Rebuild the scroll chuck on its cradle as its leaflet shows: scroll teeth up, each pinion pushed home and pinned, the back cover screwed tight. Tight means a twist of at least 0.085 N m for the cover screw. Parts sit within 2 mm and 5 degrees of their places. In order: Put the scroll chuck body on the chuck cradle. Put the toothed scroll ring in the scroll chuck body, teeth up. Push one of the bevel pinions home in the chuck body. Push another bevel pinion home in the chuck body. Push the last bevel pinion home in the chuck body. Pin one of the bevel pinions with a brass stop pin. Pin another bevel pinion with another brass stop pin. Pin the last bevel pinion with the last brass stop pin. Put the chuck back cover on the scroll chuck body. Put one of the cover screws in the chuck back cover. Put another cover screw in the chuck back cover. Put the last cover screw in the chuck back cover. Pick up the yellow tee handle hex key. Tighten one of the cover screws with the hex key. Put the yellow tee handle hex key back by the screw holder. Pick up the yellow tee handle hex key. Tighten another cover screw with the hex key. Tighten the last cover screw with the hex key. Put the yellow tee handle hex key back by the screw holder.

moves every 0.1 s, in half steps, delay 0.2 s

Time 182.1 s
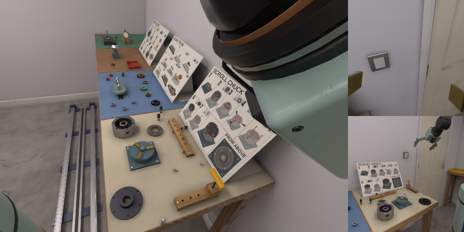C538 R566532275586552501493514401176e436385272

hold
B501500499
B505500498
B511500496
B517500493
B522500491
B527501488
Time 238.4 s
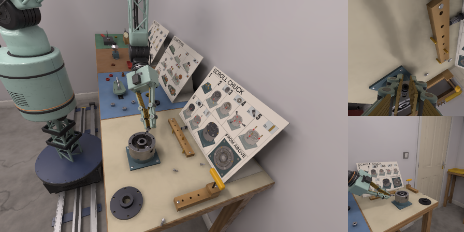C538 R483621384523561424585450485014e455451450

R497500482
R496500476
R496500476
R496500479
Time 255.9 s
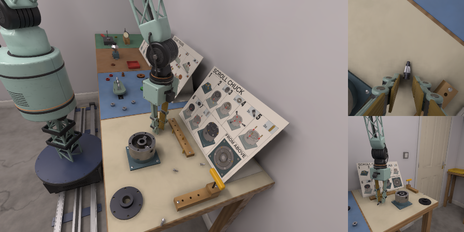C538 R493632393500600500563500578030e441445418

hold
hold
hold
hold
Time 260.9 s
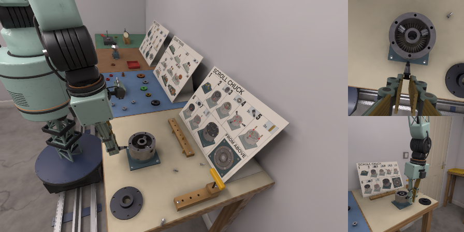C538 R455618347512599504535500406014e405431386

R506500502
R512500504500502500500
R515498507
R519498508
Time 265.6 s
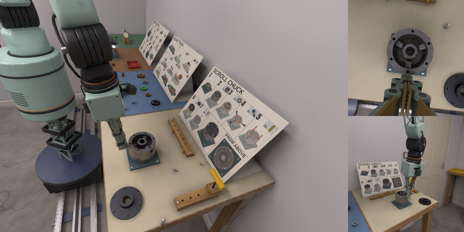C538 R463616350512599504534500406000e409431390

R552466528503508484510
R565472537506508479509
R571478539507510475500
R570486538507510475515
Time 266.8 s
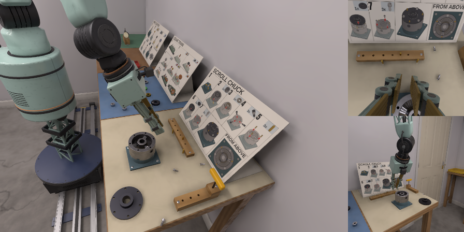C538 R494608367548588506517498401021e411428397

R571530536506508477500
R568536534505508478500
R559538529502506481500
R544532522501504486500
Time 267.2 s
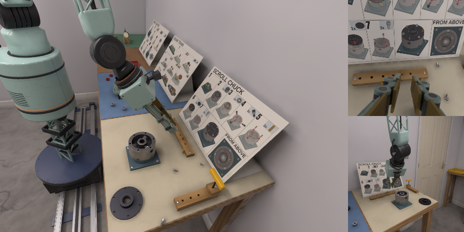C538 R507612374560580506511499401024e419434397

R527522511
R511510506
hold
R502502501501500498500
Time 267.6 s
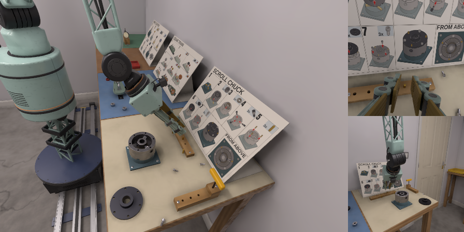C538 R515617377566575505508500400024e427442397

hold
hold
R506512502
R512522502
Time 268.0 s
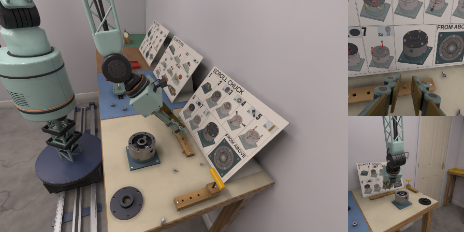C538 R515618378566575505508500400024e427443397

R519538502
R520540501
R516534500
R510520500
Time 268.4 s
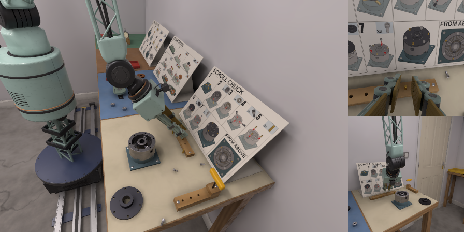C538 R518623378566575506508500400024e430447396

R503506500
hold
hold
R500500500500500500475
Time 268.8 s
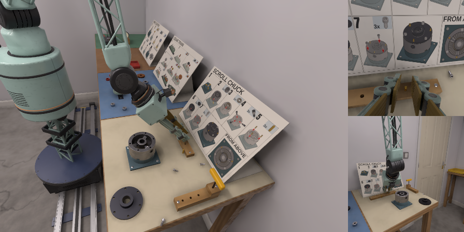C538 R520627378566575506508500400024e433452395

hold
hold
hold
hold
R500500500
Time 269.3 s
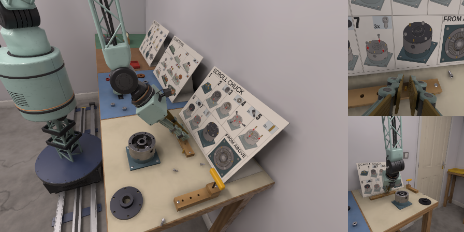C538 R520627378566575506508500400007e433452395

hold
hold
R500494500
R500486500
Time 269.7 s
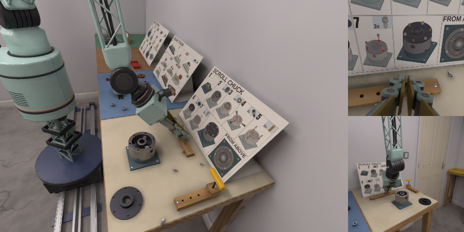C538 R520627378566575506508500400004e433452395

R496476499500502500500
R487470497
R469464493500506500500
R452460487500510500500
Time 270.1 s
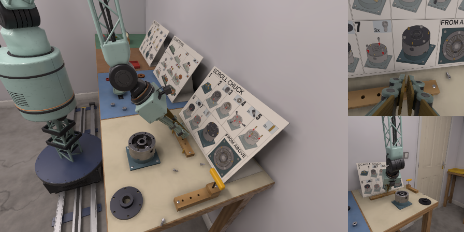C538 R519624378566575505507500400004e432450395

R432458479500514500500
R416462477502516501500
R406462473502516501500
R404460472500516500500
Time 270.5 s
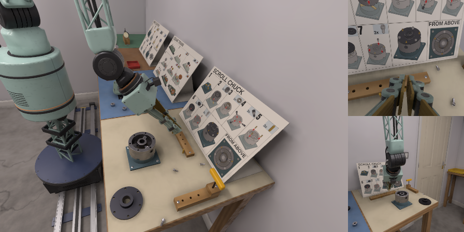C538 R508615375567574499500500400004e425441396

R409464473500516503500
R418470478500516503500
R435482482500514503500
R454494487500510503500
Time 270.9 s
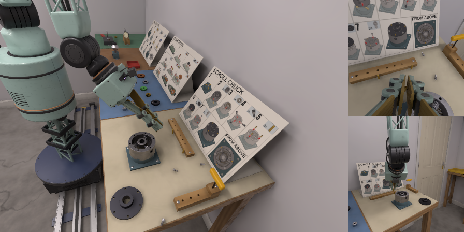C538 R489607370567574492488500401004e413431395

R476504491
R490508497
R500506500
hold
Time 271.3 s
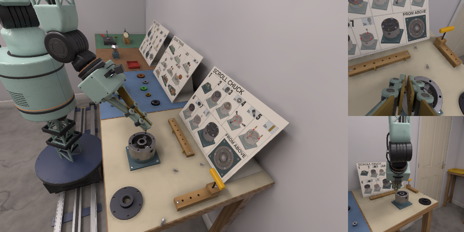C538 R480606367566574488482500402004e407427394

hold
hold
R500504500500502500500
R500506500
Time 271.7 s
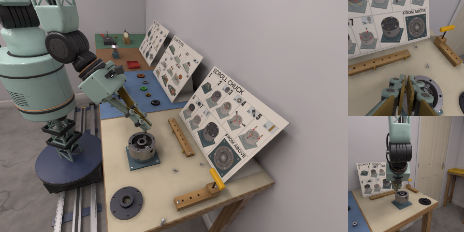C538 R480607367565575488482500402004e407428394

R500510500
R500510500
hold
R500504500
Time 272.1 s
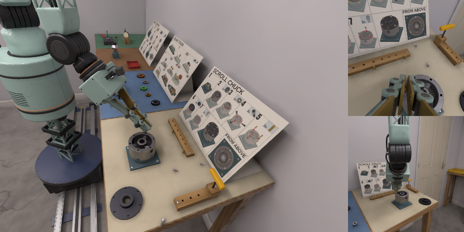C538 R480608367565575488481500402004e408429393

hold
hold
R500504500
R500508500
R500510500
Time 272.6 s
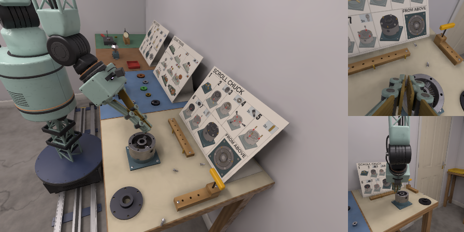C538 R480609367565575488481500402004e409429393

R500508500
R500506500
hold
hold
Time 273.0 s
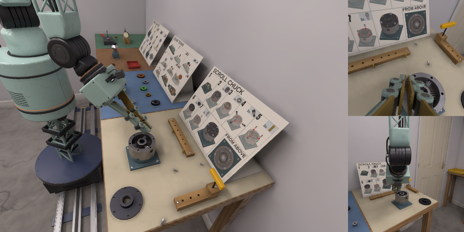C538 R480610367565575488481500402004e410431392

hold
hold
R500502500500500500512
hold
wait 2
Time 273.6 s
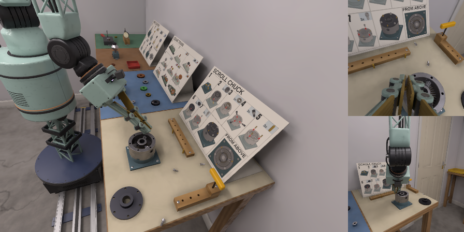C538 R480610367566574488481500402004e410431392

hold
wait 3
R500492500
R500486500
R500478503500498500500
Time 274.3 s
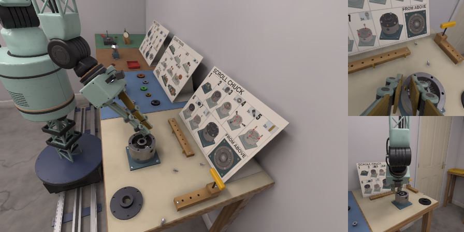C538 R480611367566575488481500402018e410431392

R503478505500496500500
R513484513500490500500
R524496522499484502503
R538512533500476503500
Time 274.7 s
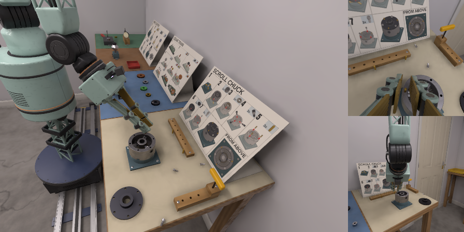C538 R480607368566574488482500402018e408428394

R545522543502468501505
R551528548502464501500
R552530550502462501500
R554530551500460500500
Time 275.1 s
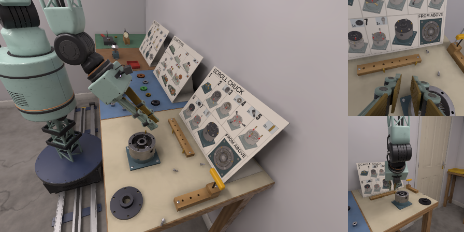C538 R487608374566575498498499400023e411430394

R551532548501462498500
R545530543503468500500
R537528534503476500503
R525520520501486498500
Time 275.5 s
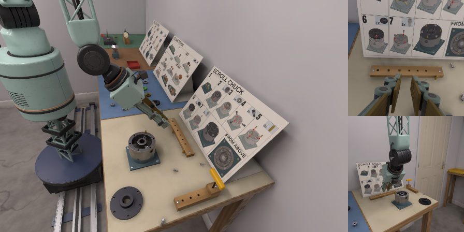C538 R499614384563576515524499403023e418437393

R514514511501492498500
hold
hold
R501500498
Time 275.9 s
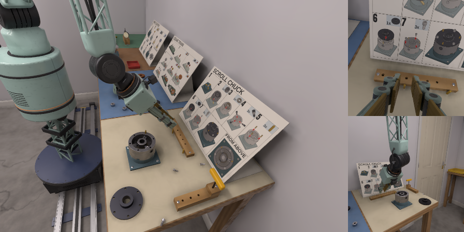C538 R504619389560576523536500407026e424442393

hold
hold
hold
R504510501
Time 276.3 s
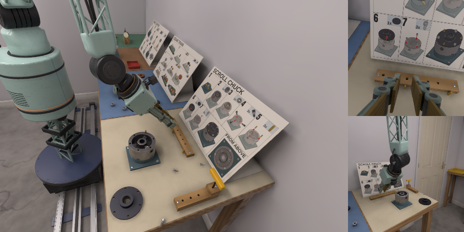C538 R505619389560576524536500407026e424443392

R510522503
R518536507
R518540509
R515534507
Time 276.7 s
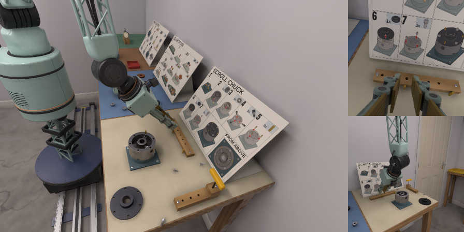C538 R506622389560576524536500407026e425445392

R510520503
hold
R500502500
hold
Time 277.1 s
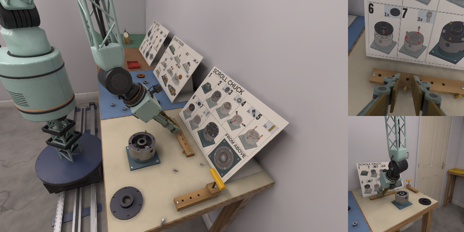C538 R509628390560576524537500407026e430451391

R500500500
R500500500500500500474
R500500500
hold
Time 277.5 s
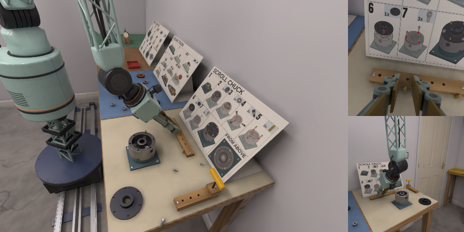C538 R509628390560576524536500407026e430451391

hold
hold
hold
hold
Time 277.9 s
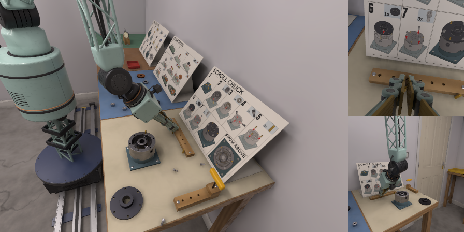C538 R509628390560576524536500407004e430451391

hold
R500494500
R500484497
R493466489500502500500
R488452477500504500500
R478440460500508500500
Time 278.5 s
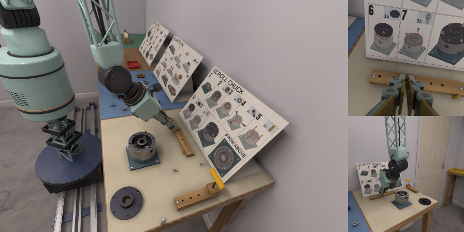C538 R509626390561576523536500407004e429450392

R471432446502510501500
R463432432502512501500
R458438421500514500500
R456450411500516500500
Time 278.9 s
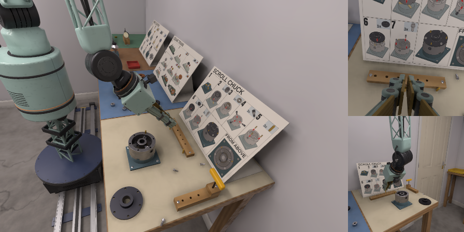C538 R504613381562576520530500405004e421440392

R454460407500516500500
R454474410499516502500
R458490415499516502500
R467506433499514502500
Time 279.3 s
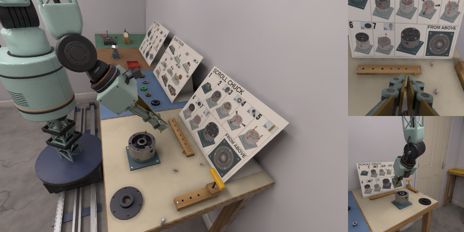C538 R494603363564576513520500402004e407432388

R476516450499510502500
R488518473497506500500
R494514488
hold
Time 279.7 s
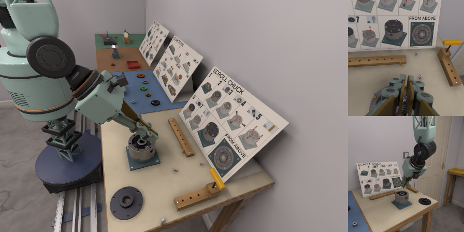C538 R488605350564576508512501401004e401433381

hold
hold
R500504500
R500508500
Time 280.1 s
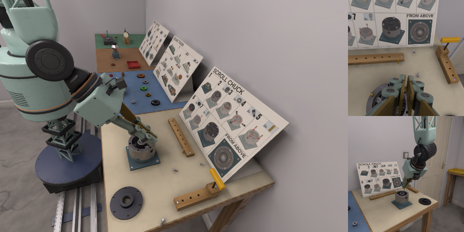C538 R487606349565576507511500401004e401434380

R500510500
R500510500
hold
hold
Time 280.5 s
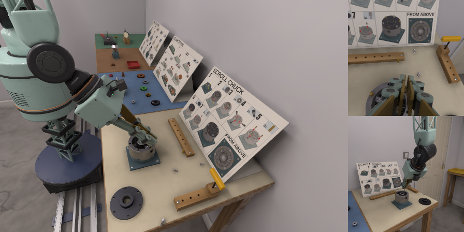C538 R487607349565576507511500401004e402434380

R500502500
R500498500
R500494500
R500490500
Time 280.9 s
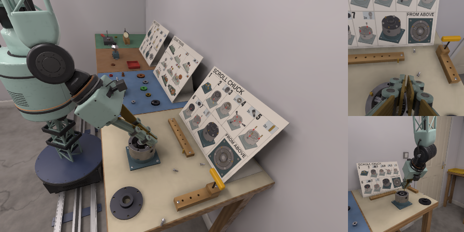C538 R487607349565576507511500401004e402435379

hold
hold
R500500500
hold
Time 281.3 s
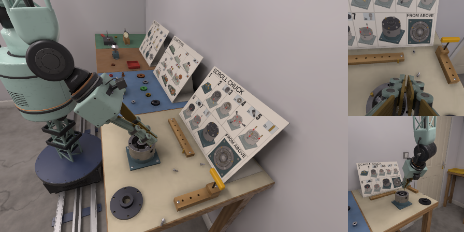C538 R487606349564576507511500401004e401434380

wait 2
R500502497
R500504497
R501506498
R500508500
R500510500
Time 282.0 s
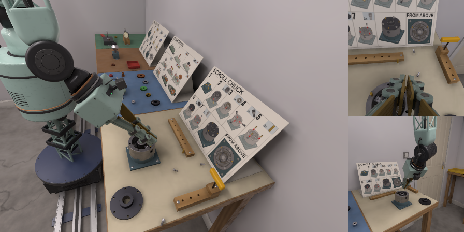C538 R487606349564576507511500401004e401434380

hold
hold
hold
hold
